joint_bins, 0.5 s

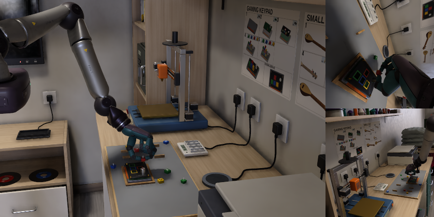R joints -47 81 -35 107 29 -22 3, 515 -2 847, 3 -50 -86, 100 5 0, 4, tips 18 33 106, 18 59 108, 6 45 63, -10 43 56, -22 42 51. Torso joints 851. Base. Camera 312 -1215 1441, 21 93 -31, 98 -22 0

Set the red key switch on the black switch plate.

123 134 128 125 135 130 129 0 128 128 128 128 128 128 128 128 128 128 128 128 128 128 128 128 128 128 128
